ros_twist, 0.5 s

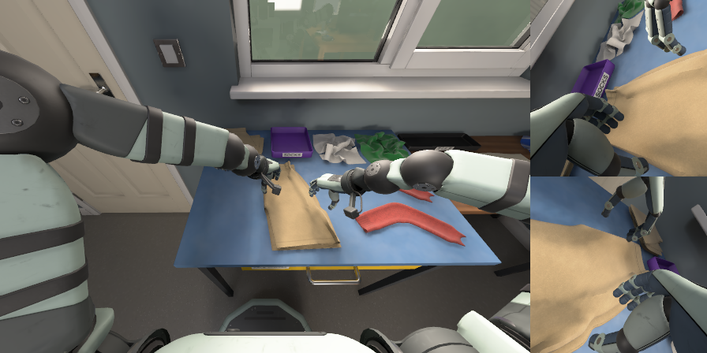R 432 -172 879, -1 0 -100, 76 65 -1, 53, tips 12 7 104, 18 72 105, 4 72 105, -11 72 102. L 486 -17 889, 0 -1 -100, -85 52 -1, 53, tips 12 -6 104, 17 -72 105, 3 -72 105, -10 -72 102. Base. Head 0 49. Camera 131 -1 1329, 66 0 -75, 0 -100 0

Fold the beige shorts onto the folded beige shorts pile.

right_twist: {linear: {x: 0.051, y: 0.047, z: -0.066}, angular: {x: 0.00, y: -0.02, z: -0.39}}
right_gripper: {position: 0.053}
right_thumb: {thumb_x: 0.000, thumb_y: 0.000, thumb_z: 0.000}
right_index: {index_x: 0.000, index_y: 0.000, index_z: 0.000}
right_middle: {middle_x: 0.000, middle_y: 0.000, middle_z: 0.000}
right_ring: {ring_x: 0.000, ring_y: 0.000, ring_z: 0.000}
left_twist: {linear: {x: -0.053, y: 0.002, z: -0.077}, angular: {x: 0.00, y: 0.00, z: 0.36}}
left_gripper: {position: 0.053}
left_thumb: {thumb_x: 0.000, thumb_y: 0.000, thumb_z: 0.000}
left_index: {index_x: 0.000, index_y: 0.000, index_z: 0.000}
left_middle: {middle_x: 0.000, middle_y: 0.000, middle_z: 0.000}
left_ring: {ring_x: 0.000, ring_y: 0.000, ring_z: 0.000}
cmd_vel: {linear: {x: 0.000, y: 0.000}, angular: {z: 0.000}}
head: {pan: 0.00, tilt: 0.00}
